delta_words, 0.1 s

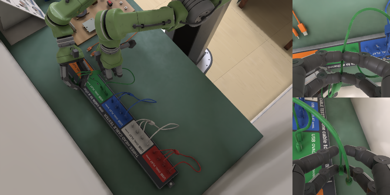R -196 910 391, 24 59 -78, -83 -29 -47, 5, tips 18 -11 144, 18 10 145, -18 9 147, -18 -10 147. L -82 841 423, -10 99 -4, 44 1 -90, 0, tips 18 8 131, 18 -5 131, -18 -6 131, -18 7 131. Base. Camera 980, 6 93 36, 100 -6 0

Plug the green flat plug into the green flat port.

R right 0 open 51t500472503i500522503m500512498r500487498 L right 0 tipaway 0t500485489i500522483m500522483r500479484 B500500500
